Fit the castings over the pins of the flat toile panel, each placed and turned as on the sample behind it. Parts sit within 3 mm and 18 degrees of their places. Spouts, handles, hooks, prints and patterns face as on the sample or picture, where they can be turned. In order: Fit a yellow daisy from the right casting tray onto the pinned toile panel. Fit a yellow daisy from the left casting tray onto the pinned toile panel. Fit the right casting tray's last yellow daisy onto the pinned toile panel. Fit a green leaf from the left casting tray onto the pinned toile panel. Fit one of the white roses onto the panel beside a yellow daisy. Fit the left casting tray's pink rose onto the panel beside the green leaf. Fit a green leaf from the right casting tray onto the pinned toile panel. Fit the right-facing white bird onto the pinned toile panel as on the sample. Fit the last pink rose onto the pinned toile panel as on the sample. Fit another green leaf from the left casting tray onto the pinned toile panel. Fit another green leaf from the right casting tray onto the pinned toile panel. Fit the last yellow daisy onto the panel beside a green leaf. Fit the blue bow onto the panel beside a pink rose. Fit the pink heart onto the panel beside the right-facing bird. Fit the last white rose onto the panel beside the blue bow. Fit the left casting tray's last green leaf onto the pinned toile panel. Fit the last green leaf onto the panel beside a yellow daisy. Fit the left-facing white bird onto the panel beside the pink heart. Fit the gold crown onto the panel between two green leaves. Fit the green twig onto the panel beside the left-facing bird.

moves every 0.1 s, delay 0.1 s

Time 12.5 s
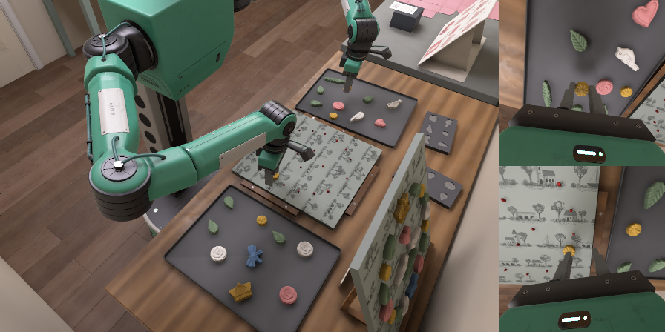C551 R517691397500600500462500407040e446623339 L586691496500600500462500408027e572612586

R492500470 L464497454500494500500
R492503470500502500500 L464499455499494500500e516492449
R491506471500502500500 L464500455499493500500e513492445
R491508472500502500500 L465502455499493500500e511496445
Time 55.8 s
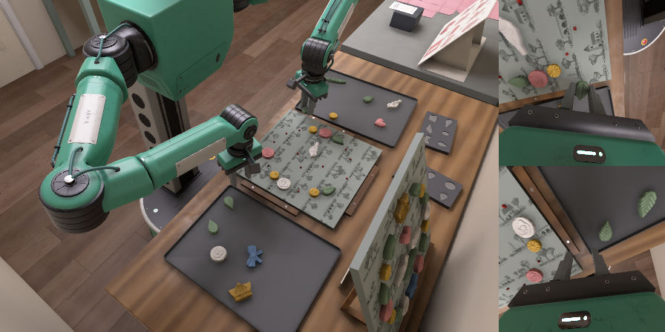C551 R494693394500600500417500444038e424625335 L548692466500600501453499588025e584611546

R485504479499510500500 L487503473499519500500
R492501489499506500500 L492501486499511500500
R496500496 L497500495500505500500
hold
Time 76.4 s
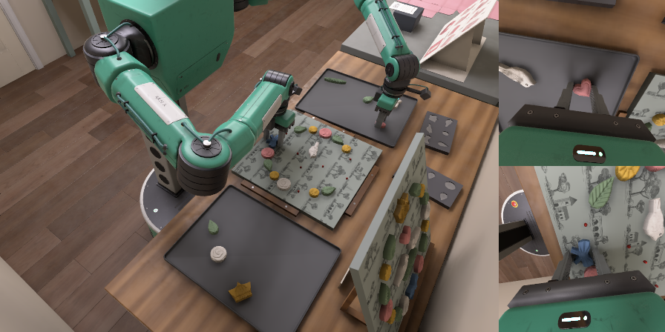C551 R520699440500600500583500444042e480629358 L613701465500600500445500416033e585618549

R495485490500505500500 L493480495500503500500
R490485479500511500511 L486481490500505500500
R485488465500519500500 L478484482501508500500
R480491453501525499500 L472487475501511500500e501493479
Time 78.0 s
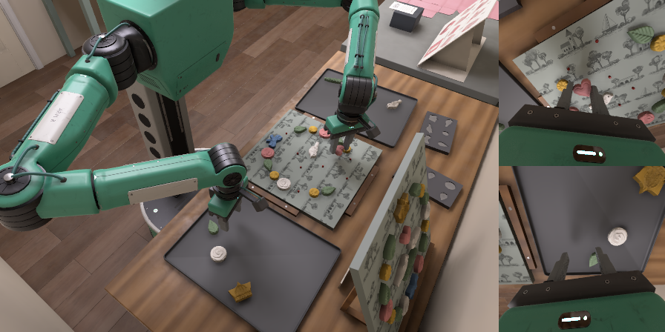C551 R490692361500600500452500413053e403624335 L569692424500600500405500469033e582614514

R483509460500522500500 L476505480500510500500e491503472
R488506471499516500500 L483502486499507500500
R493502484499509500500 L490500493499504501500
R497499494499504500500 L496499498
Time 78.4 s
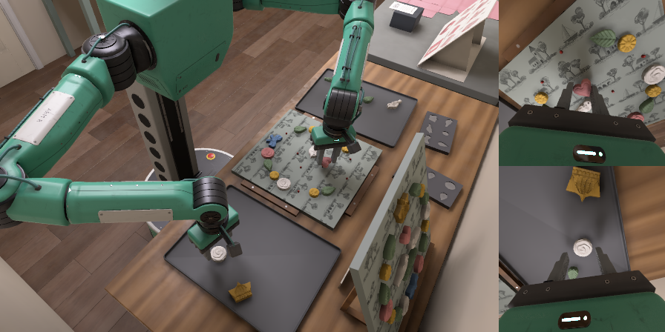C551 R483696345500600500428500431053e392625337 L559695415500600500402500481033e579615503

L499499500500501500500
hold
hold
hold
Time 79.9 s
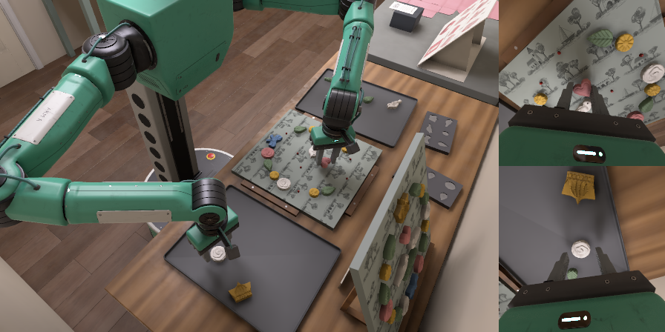C551 R483696344500600500427500432053e392625337 L559695415500600500402500483033e579616503

hold
hold
hold
L499499501
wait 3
R500504501500499500500 L499503501
R501509502 L499507501
R501511502500499500500 L500508501
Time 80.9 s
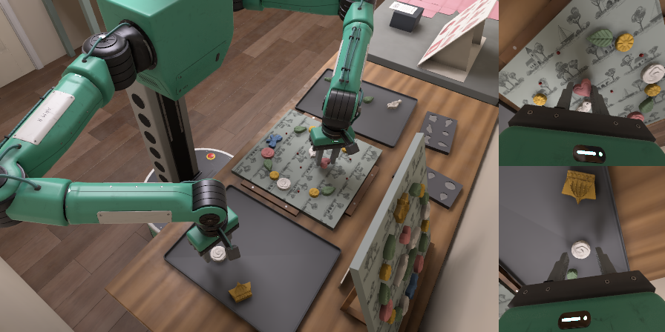C551 R483698344500600500427500431053e392625337 L559696415500600500401500483033e579616502

R500510501 L500507501
R500507501 L500506501
R500504501500500500460 L499505502
R500501501500500500460 L499504501
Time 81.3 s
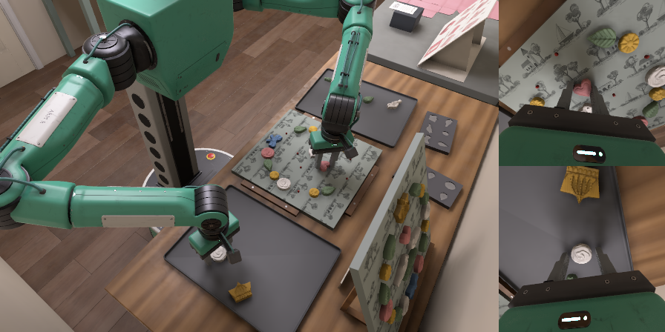C551 R484702345500600500428500431053e393626337 L559699415500600500401500483033e579618502

R500500501500500500460 L500502501
R500500501500500500490
R500500501500500500490
R500500501500500500490
hold
hold
hold
L500499501
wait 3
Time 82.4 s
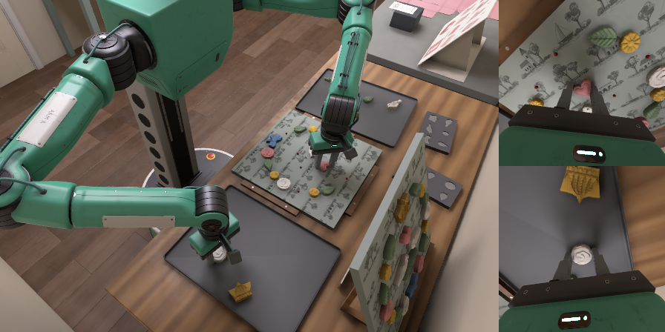C551 R484702345500600500428500431039e393626337 L559699415500600500401500483033e579619502

L500499501500500500510
hold
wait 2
R499497501 L500498501
R499490501 L500493501
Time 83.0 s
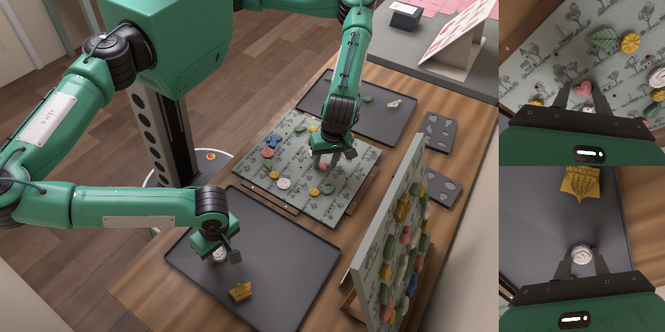C551 R484702345500600500428500431039e393626337 L559699415500600500402500483043e579619502

R501483504500499500500 L501488504500499500500
R504480511499496500500 L503485509500495500500
R509480521499492500500 L509485517500490500494
R516483535500487500500 L516487527500483500500
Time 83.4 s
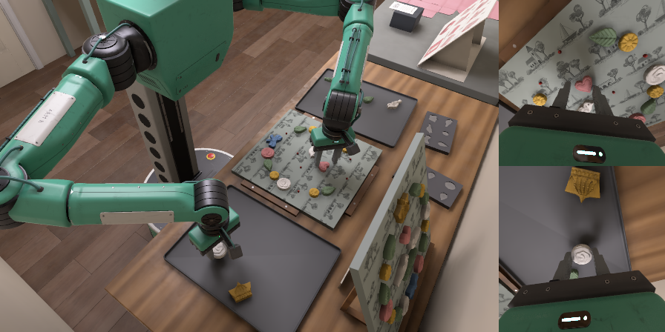C551 R484697346500600500429500429039e393625337 L560695416500600500402500480043e579617504

R522487546500482500500 L522490535500477500500e509491533
R525492553500479500500e541498494 L525494540500474500500e509492538
R526495556500479500500 L526496542500473500500e508495541
R526497556500479500500 L526498543500473500500e507499544
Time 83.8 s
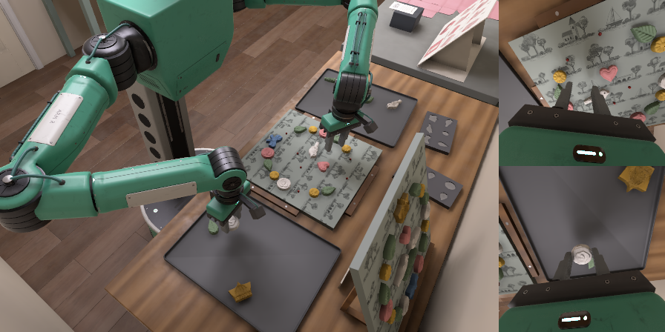C551 R493691364500600500449500414039e405625335 L568691430500600500413500450037e583613518

R525499556501478500500 L525499543500473500500e504498541
R525500556501478500500 L526500543500472500500
R525500556500478500500 L526499543500472500500
R526498556500478500500 L526498542500472500500
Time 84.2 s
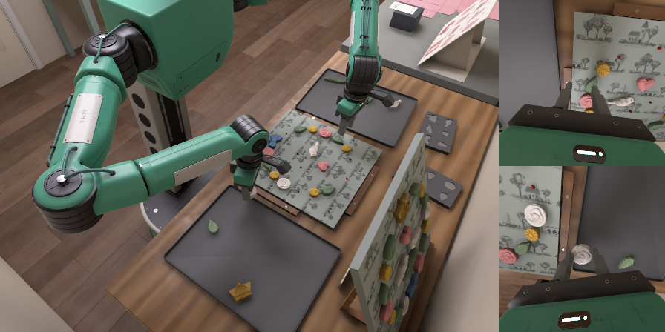C551 R503691388500600500479500402039e427625335 L579691448500600500441500420037e585612538

R526499556500478500500e560501515 L526499542501473500500
R526499556500478500500e561500520 L525500542501473500500
R525500556501478499500e559502525 L525501542500472500500
R525500556501479500500e557503529 L525503543500472500500
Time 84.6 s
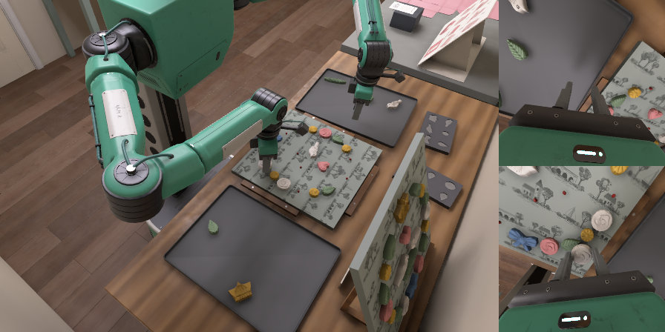C551 R514691412500600499512500401039e454626342 L590691466500600500478500402037e583612556

R525500555500479500500 L526503541500473499500
R523506553500479499500 L525507541501474499500
R521509548501480499500 L522509538501476500500
R518506539501484499500 L517506530500480500500
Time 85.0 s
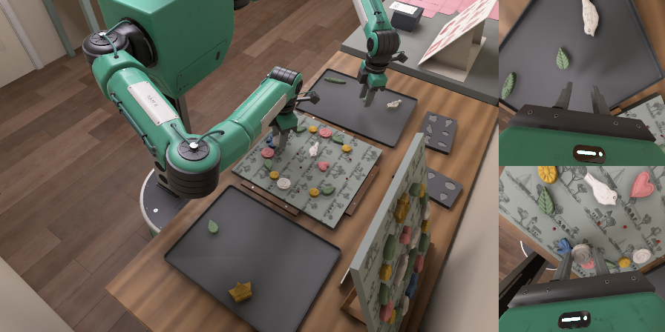C551 R525692436499600499543500410039e478627356 L602693485500600500519500402037e579614571

R512503528500489500500 L512503521500485500500
R506501516500493500500 L507500512500491500500
R502500507 L502499505
L499498501501499499500
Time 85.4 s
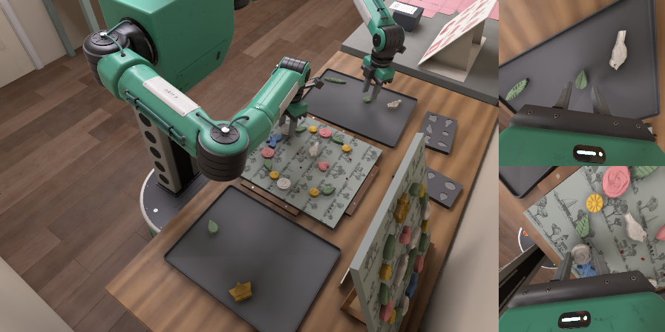C551 R531694449499600500559500419039e489629367 L608695495499600500541500409037e577616579

R499499500500500499500
L499499499500500500500
hold
hold
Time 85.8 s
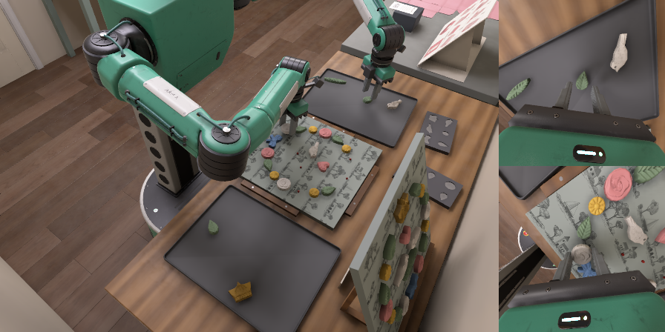C551 R531694449500600500560500420039e489629367 L608695495500600500542500409037e577616579

hold
hold
R498499498 L498498499
R497499498 L497498498
hold
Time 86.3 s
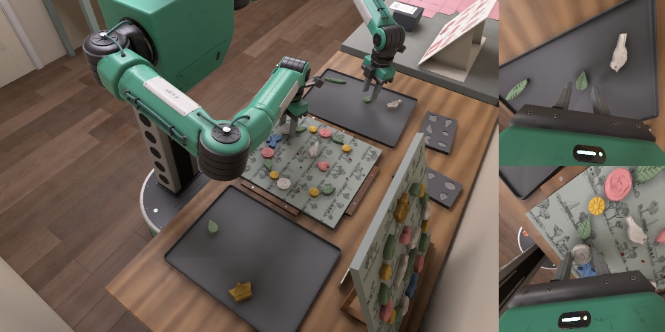C551 R531694449500600500560500420039e489629367 L608695495500600500542500409037e577616579

hold
hold
hold
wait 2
R499503499500504500500 L500504501e500506500
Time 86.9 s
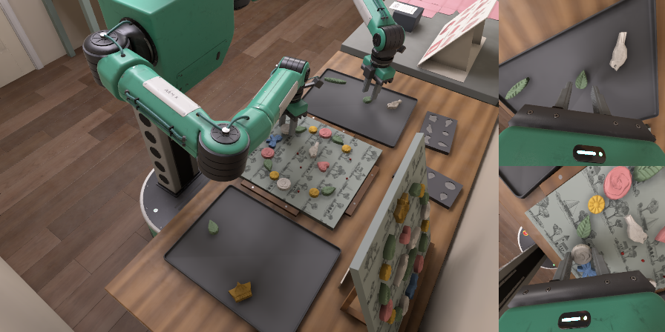C551 R531694449500600500560500420039e489629367 L607695495500600500542500409037e577616578

R499507500500507500500 L500509502
R499508500500505500500 L500512502
R499506500 L500510500
R498507500 L499509500
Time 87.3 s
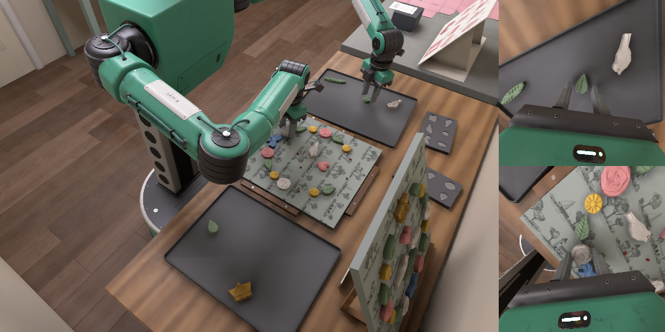C551 R531697449500600500554500416039e489631367 L608700495500600500542500409037e577618579

R498505500 L498505499500501500462
R498503500 L498502500
R499502500
L499499500
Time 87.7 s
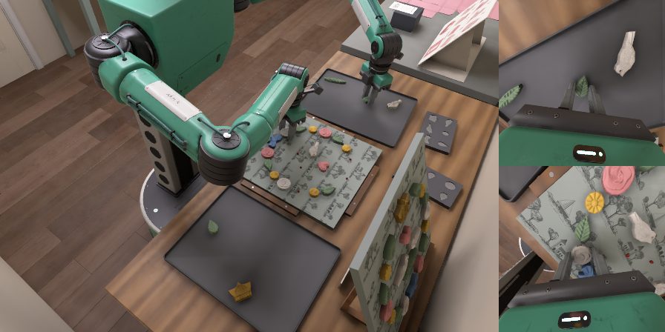C551 R531699449500600500554500416039e489633367 L608702495500600500541500409025e577619578

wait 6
L500499500
hold
hold
hold
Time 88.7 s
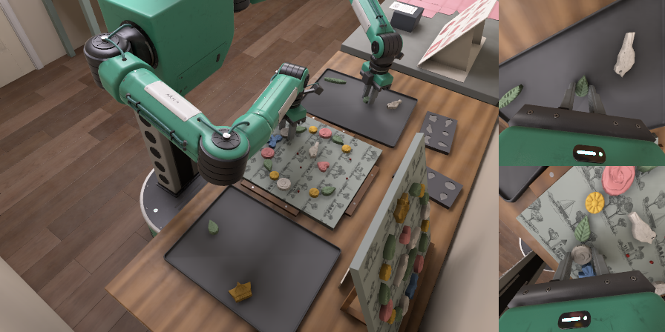C551 R531699449500600500554500416039e489633367 L608702495500600500542500409025e577619578

R499499500
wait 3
R498499500500500500510
hold
hold
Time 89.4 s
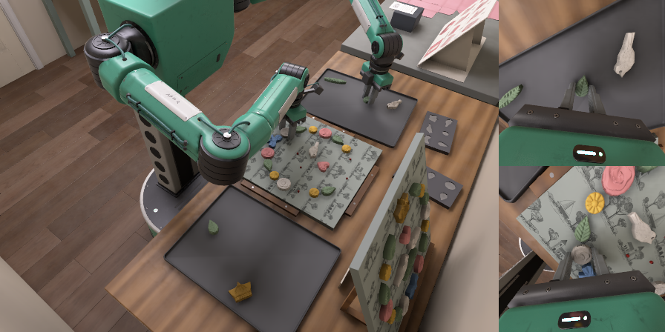C551 R531699449500600500554500416041e489633367 L608702495500600500542500409025e577619578

hold
hold
R499496499 L498494500
R499492499 L498487500
R495487495500503500500 L497481496500503499500
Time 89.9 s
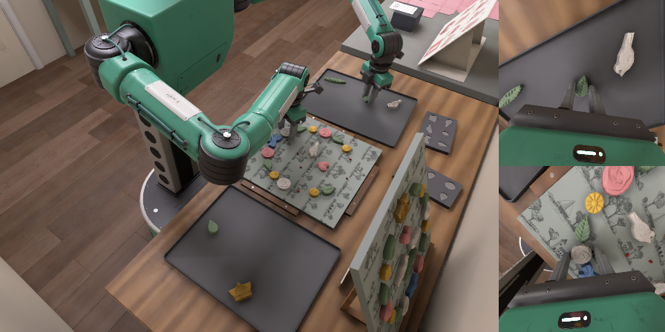C551 R531698449500600500554500416049e489632367 L608701495500600500542500409025e577619578

R491485488500507500489 L495480490500507500500
R484486476500513499500 L490482480500515500500
R477489463500520499500 L487485469500524500500
R471492454501526500500 L483489462500530500500e511493467
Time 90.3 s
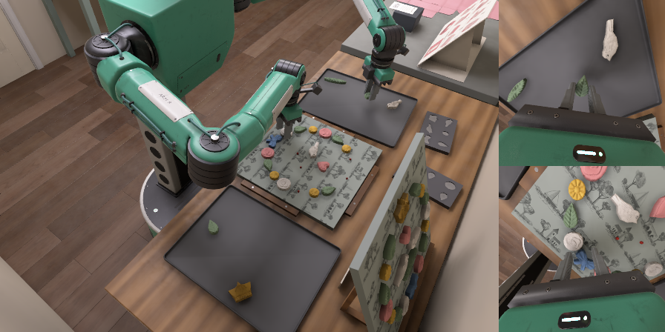C551 R526693442500600500541499409038e484629362 L606693489500600500526500403025e578617576

R468495450501528500500 L481493458500532500500
R467497449500529500500 L481496457500533499500
R467499449500529501500 L481498458500533500500
R467500449500529501500 L482499458499534500500e507499460
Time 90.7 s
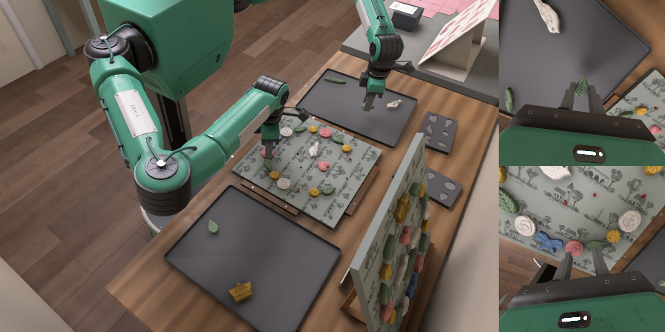C551 R513691420501600500500500400038e462628346 L599691471500600501478501402025e582615562

R466500449499529500500e437497479 L482499457499534500500
R466499449499529500500e435494483 L481499457500533500500
R467499449500529500500 L481498458500533500500
R467500449500529500500 L481501459500534500500
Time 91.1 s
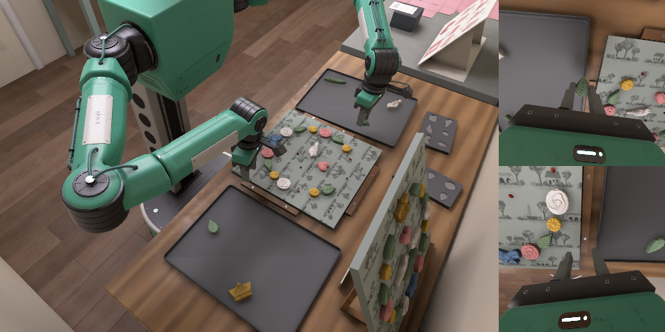C551 R500691398500600500458500409038e434627336 L591691452500600500434500425025e585614544

R468500449500529500500 L482503458499534500500
R468505450500529501500 L483505459499533500500
R469511452500528501500 L483507460499532499500e495506459
R473511458499524500500 L485506466499528499500
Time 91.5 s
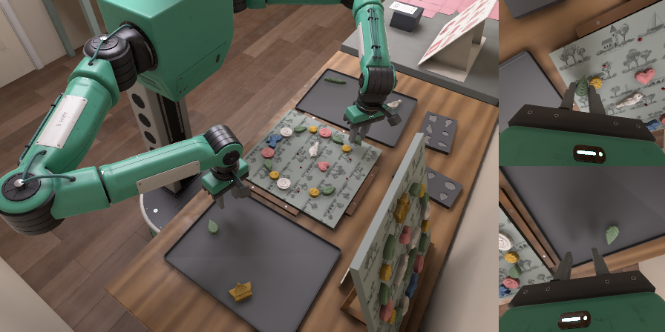C551 R486693375500600501423501436038e406627335 L584692434499600500406500467025e585617527

R478508467499519500500 L488503473500522500500
R486504479499512500500 L493501483500515500500
R493500490499506500500 L496501492499508500500
R497499497500503500500 L499500498499503500500
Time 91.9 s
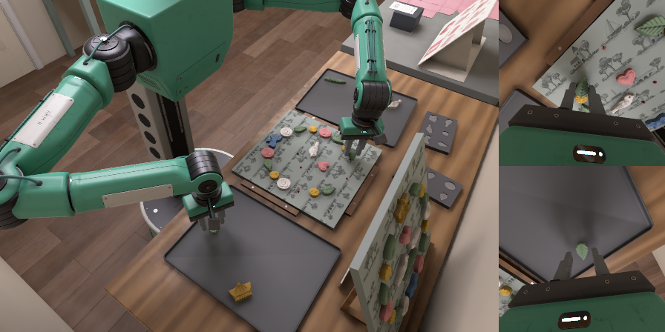C551 R479696362500600500410500457038e390627337 L580694423500600500400500496025e583619514

hold
R500499501
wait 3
R500499502
R501499503 L500499503
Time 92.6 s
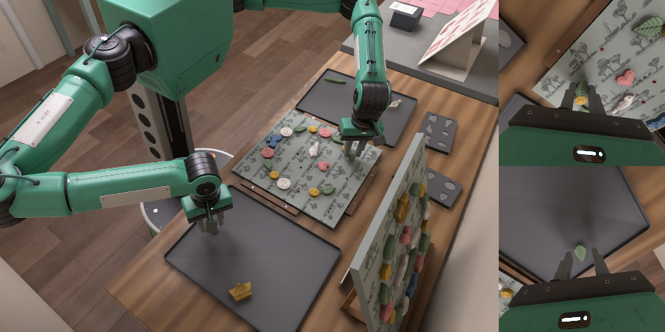C551 R478696362500600500409500458038e389627338 L580694423500600500400500497025e582619513

R501499503
hold
R500498502 L500499502
hold
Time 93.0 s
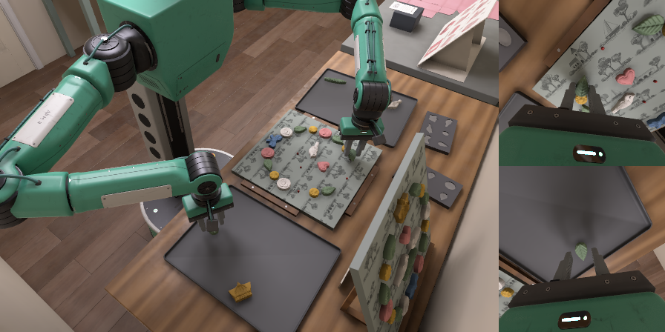C551 R479696362500600500409500458038e389627338 L580694423500600500400500497025e583619514

hold
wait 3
R500504501 L500503501500501500500
R500509501 L500506500
R500511501 L500508500
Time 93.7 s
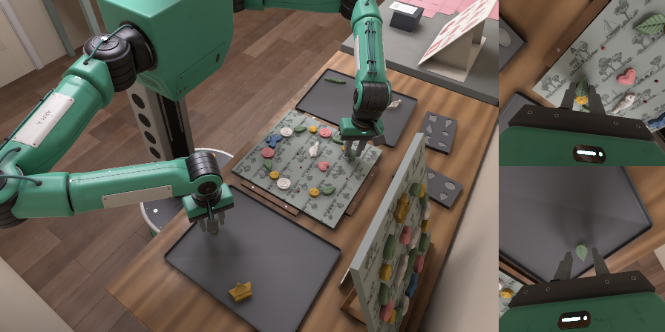C551 R479697362500600500409500458038e390628338 L580695423500600500400500498025e583619514

R500510502 L499507501
R499507502 L499506502
R499505501499500500462 L500505502
L500503502
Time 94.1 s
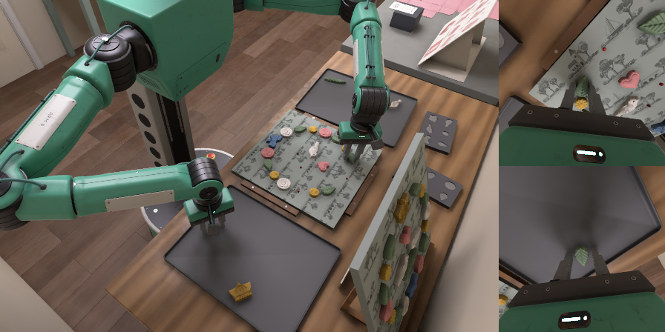C551 R479702363500600500409500458038e390629338 L580698423500600500400500498025e583621513

L500502501
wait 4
L500499501
hold
hold
